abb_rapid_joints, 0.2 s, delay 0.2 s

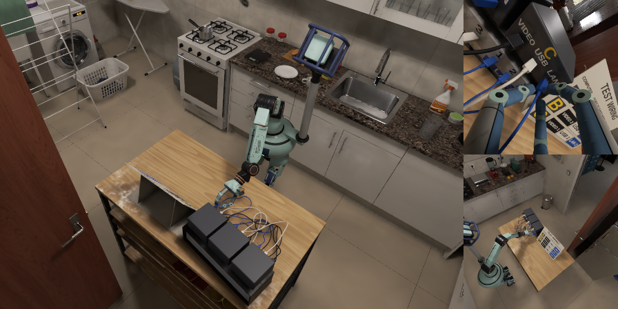R joints -21 38 97 48 -35 29, 702 174 159, 90 -8 -43, 13 -89 43, 23, tips 0 -19 147, 17 10 147, -17 10 147. Torso joints 291. Base. Camera 1478 800 1574, -56 -41 -72, -64 76 6
MoveAbsJ [-21.4,38.5,97.1,47.7,-34.6,29.1], vmax, fine, tool0;
g_MoveTo 23.2;
Set_thumb [0.0,-19.4,146.9];
Set_index [17.3,9.9,146.7];
Set_middle [-16.9,9.6,146.6];
Set_torso [290.9];
Set_base [0.0,0.0,0.0];

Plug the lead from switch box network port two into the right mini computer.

MoveAbsJ [-21.4,38.7,96.6,48.0,-34.3,28.7], vmax, fine, tool0;
g_MoveTo 9.3;
Set_thumb [0.0,-12.0,146.0];
Set_index [11.2,6.2,145.8];
Set_middle [-10.8,6.3,145.7];
Set_base [0.1,0.0,0.0];
